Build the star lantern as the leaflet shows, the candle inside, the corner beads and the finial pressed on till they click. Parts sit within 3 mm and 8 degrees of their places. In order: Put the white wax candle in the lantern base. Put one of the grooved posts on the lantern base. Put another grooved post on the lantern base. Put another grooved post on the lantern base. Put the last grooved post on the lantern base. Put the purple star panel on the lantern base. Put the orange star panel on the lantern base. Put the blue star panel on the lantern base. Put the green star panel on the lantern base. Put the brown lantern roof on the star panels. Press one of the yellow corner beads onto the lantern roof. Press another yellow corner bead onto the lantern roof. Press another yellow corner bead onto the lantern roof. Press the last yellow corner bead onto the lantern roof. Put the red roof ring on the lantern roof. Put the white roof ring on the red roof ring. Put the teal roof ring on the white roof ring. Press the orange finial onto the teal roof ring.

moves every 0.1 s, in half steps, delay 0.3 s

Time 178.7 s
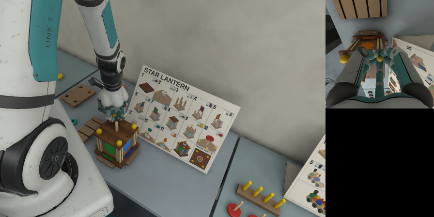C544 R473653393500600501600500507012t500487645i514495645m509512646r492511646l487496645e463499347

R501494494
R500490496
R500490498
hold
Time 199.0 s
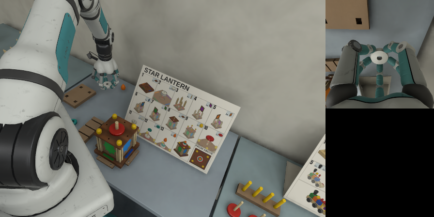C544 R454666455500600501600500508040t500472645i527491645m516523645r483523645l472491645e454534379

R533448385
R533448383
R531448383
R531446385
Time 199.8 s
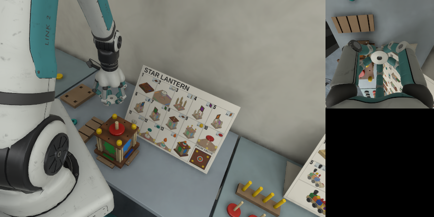C544 R468644406500600501600500508040t500472645i526491645m516523645r483523645l472491645e459498346

R522500428
R513514455i492504496
R507516477i491504496
hold
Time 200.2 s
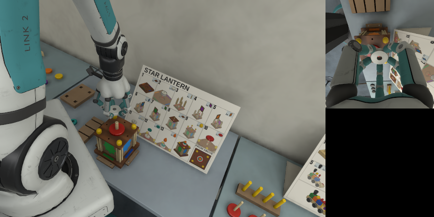C544 R474636386500600501600500508040t500472645i527491645m516523645r483523645l472491645e460490326

Rt500504499
R500498498
hold
hold
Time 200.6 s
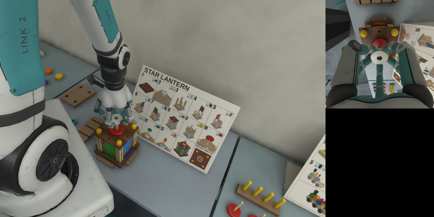C544 R477639377500600500600500508040t500472645i526491645m516523645r483523645l472491645e460490325

hold
R500500498
hold
hold
R500500498
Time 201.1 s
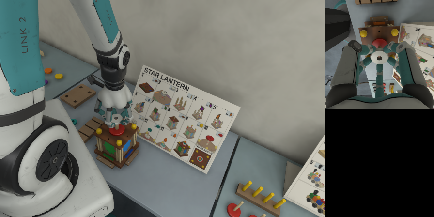C544 R477638377500600500600500508040t500472645i526491645m516522645r483523645l472491645e460490325

R502504498
R502506500
R502508500
R500508498
R500508498
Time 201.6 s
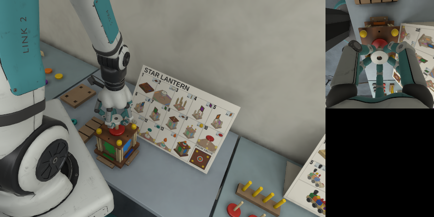C544 R477639377500600500600500508040t500472645i526491645m516522645r483523645l472491645e461490326

R500510498
R500514498
R500516498i492503496
R500520498
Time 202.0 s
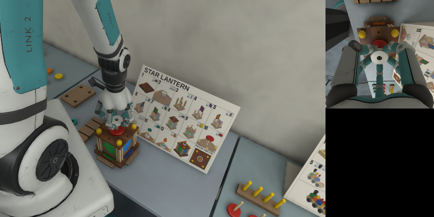C544 R477641378500600500600500508040t500472645i526491645m516523645r483523645l472491645e461491328

R500522496
R500520496t500504498i492503497r505493497
R500516496
R498512498
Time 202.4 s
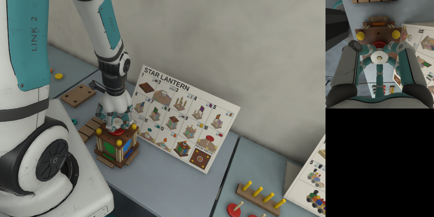C544 R477645378500600500600500508040t500472645i526491645m516522645r483523645l472491645e463492332

R500508498
hold
hold
hold
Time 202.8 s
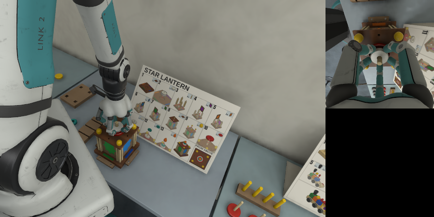C544 R477649378500600500600500508040t500472645i527491645m516522645r483523645l472491645e464494336

Rt500503499i494503498m497496498r503495498l506503498
R498498498t500501499i498501499m499498499r501498499l502501499
Rt500499500i501500500m500501500r500501500l499500500
hold
Rt500499500i501500500m500501500r500501500l499500500
Rt500499500m501501500r499501500
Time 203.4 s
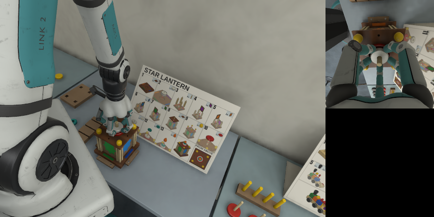C544 R477650378500600500600500508041t500472645i527491645m517523645r483523645l472491645e464494337

Rt500498500i502499500l498499500
Rm501501500r499501500
Rt500498500i503499500m502502500r498502500
Rt500498501i503499501m502503501l498499501
Rt500497501i503499501m502503501r498502501
hold
Rt500498501l499500501
Ri501500500r499501500l499500500
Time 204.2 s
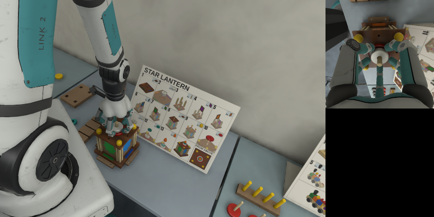C544 R477650378500600500600500508048t500468645i531490646m519526645r481526646l469490645e464494337

R500496498
R500484498
R500470496
R500454496
R496446500t500502500i499501500m500500501r501499500l501500500
R479448508500504500500t500505500i496502500m498497500r503496500l504501500
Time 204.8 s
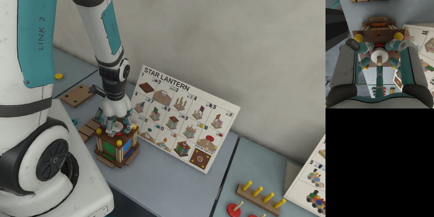C544 R477648378500600500600500508054t500464647i533489646m520528646r479529646l467489646e464494335

R460460520500506500500t500505500
R434486535500512500500t500501500i499500500m499499500r500499500l501500500
R414516547500518502500t500507498i490503497m494492497r506492497l509503497
R408544552500524502500t500501500i499500500m500499500r501499500l501500500
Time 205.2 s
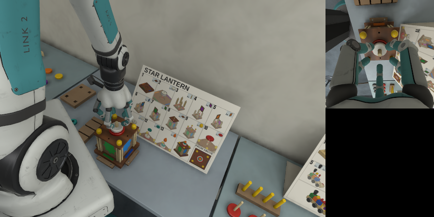C544 R476639378500600500600500507053t500466647i533489646m520528647r479528646l467489646e460490325

R408562552500528502500t500503499i496501499m498497499r503497499l504501499
R408570552502532502500t500498501i503499502m501502502r498502502l498500502
R410572551502532500500i502499501r499502501l498500501
R410574551502530500500
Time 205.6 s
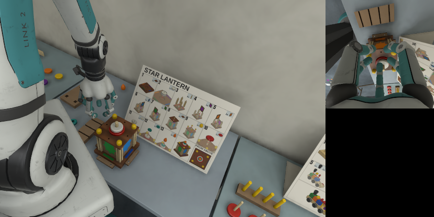C544 R461639386500600500600500496040t500472646i526492645m516523645r483522645l473491645e455492333

R414576549502526502500t500499500
R425572544502520502500
R438564535502514502500
R457552522
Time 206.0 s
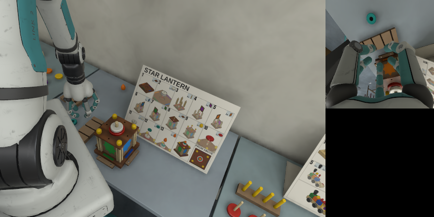C544 R439656399501600499596499471043t500471647i528491647m517524647r483524647l472491646e445503352

R479538512
R492520503
hold
hold
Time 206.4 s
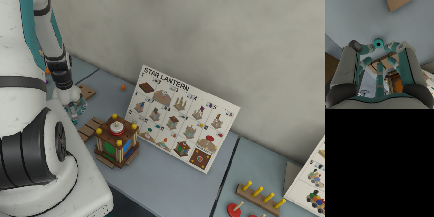C544 R425670407500600500592500461044t500470647i528491647m517524647r483524647l471491646e436515364

R502498498
hold
hold
R500512498
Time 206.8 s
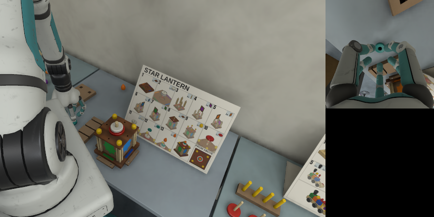C544 R424673408500600500592500461044t500470647i528491647m517524647r483524647l471491646e435517366

R500526498
R500534500
R502534500
R502530498
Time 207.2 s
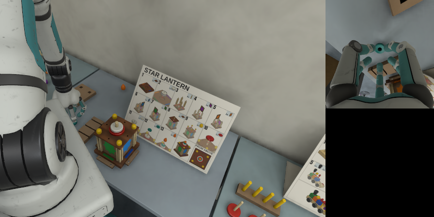C544 R424675408500600500592500461044t500470647i528491647m517524647r483524647l471491646e435518367

R500524498t500502500i498501500m499498499r501499500l501500500
R500516496i498501499m498497498r501498499l502501499
R500510498t500505498i493502497m495493497r504494497l507502497
Rt500501500i498500500m499499500r501498500l502501500
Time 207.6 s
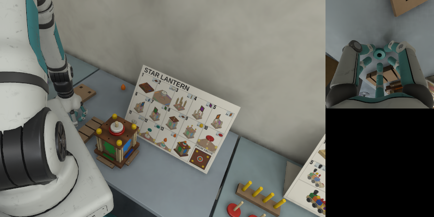C544 R424682408500600500592500461044t500470647i528491647m517524647r483524647l471491646e434524371

Rt500502500i498501500m499499500r501498500l502500500
R500498498t500499501i502500502m501502502r498502502l498499502
Rt500503501i498501501m499498501r501499501l501500501
Rt500504501i496501501m498497501r502497501l503501501
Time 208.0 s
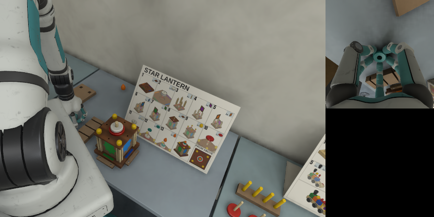C544 R424684408500600500592500461034t500474646i524492645m514520645r485521645l476492645e434526372

Rt500505500i495501500m498496500r503496500l504502500
Rt500506500i495502500m497496500r503496500l505502500
Rt500502499i499501499m499499499r501499499l501500499
Rt500504497i494502497m496495497r504495497l506502497
Rt500508495i490503494m493491494r507491494l510503494
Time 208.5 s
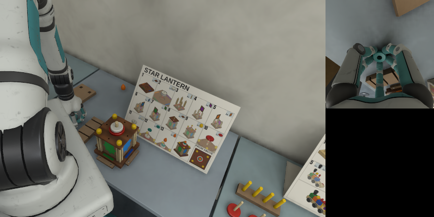C544 R424684408500600500592500461031t500477647i522493647m514519647r486519647l477493647e434526372

Rt500510495i487504493m492488493r508489493l513504493
Rt500509496i488504494m492489494l512504494
Rr507490494l512503495
hold
hold
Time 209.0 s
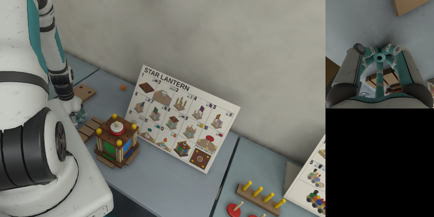C544 R424684408500600500592500461029t500478646i520493646m513518646r487519646l478493646e434526372

R500484498
R504468496
R517454488
R533442477
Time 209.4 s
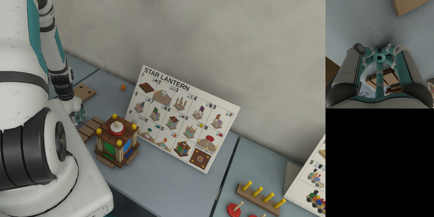C544 R424684408500600500592500461028t500478646i520493646m513518646r487518646l478493646e434526372

R554428466
R571420455
R582416449
R586416447
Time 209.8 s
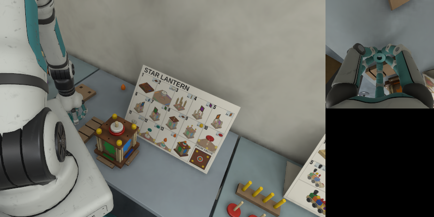C544 R426677406500600500592500461028t500478646i520493646m513518646r487518646l478493646e437518367

R586416445
R586418445
R591420444
R590426445
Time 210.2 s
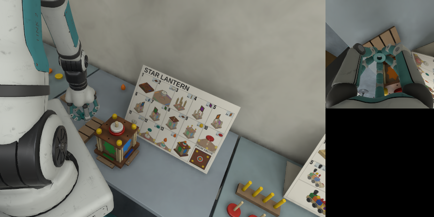C544 R444657396499600501592501461028t500478646i520493646m513518646r487518646l478493646e448502352

R588446449
R581470457
R560496470
R536512484
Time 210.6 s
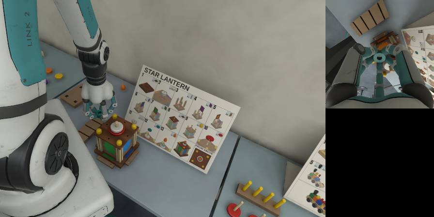C544 R463640384499600501592501461028t500478646i520493646m513518646r487518646l478493646e457491330

R517512492
hold
hold
hold
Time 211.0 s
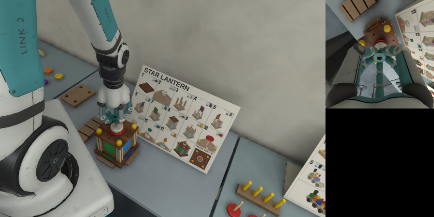C544 R476638378499600500592501461028t500478646i520493646m513518646r487518646l478493646e460490325

R502502498
R502506498
R500508498
R500510498
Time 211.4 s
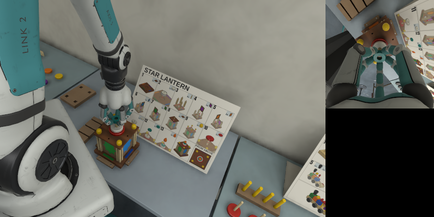C544 R477639378500600500592500461028t500478646i520493646m513518646r487518646l478493646e461490325

R500510498
R500510498
R500512498m493489494r506490495l512504494
R500514496
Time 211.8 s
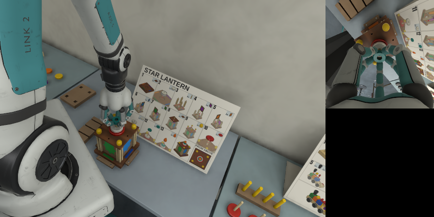C544 R477640378500600500592500461028t500478646i520493646m513518646r487518646l478493646e461490327

R500514496
R500514496
R500512498
R500510498
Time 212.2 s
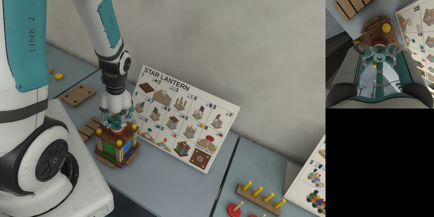C544 R477643378500600500592500461028t500478646i520493646m513518646r486518646l478493646e462492330

hold
hold
hold
Rt500504498i495502497m497494497r504495497l506502497
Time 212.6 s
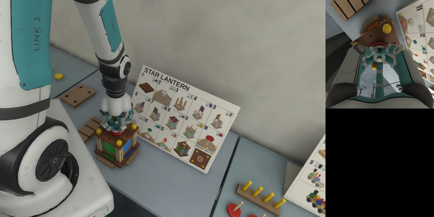C544 R477646377500600500592500461028t500478646i520493646m513518646r486518646l478493646e463493333

R500498498t500499500i499500500m500499500r500499500l501500500
Ri501500500m500501500r499500500l499500500
Rm500501500r499501500
Rt500499500i501500500m500501500l499500500
Rm501501500r499501500
Rt500496500i504499500m503503500r498503500l496499500
hold
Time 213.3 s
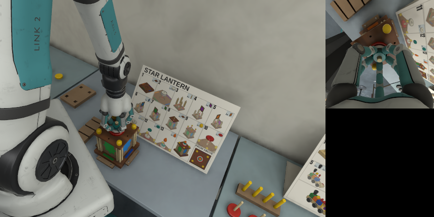C544 R477646377500600500592500461031t500476647i522493647m513519647r485519647l476492647e463493333

Rl498499500
Ri502499500
Rt500499500
hold
Ri501500500
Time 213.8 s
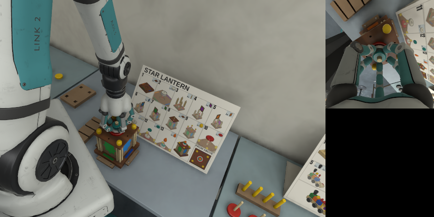C544 R477646377500600500592500461040t500472647i526492646m516523647r483522647l473491647e463493333

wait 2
R500484496
R500470498
R500460502
R497456510
R494462536
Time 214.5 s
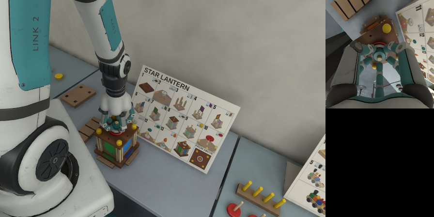C544 R478644377500600500592500461040t500472647i527491647m516523647r483522647l473491647e463492332

R491476563t500502500i498500500m499498500r501499500l502500500
R486500591t500503499i496501499m497496499r503497499l504501499
R482522609t500509496i488504495m492489494r508490495l512504495
R479536614t500501500i499501500m499498500r501499500l501501500
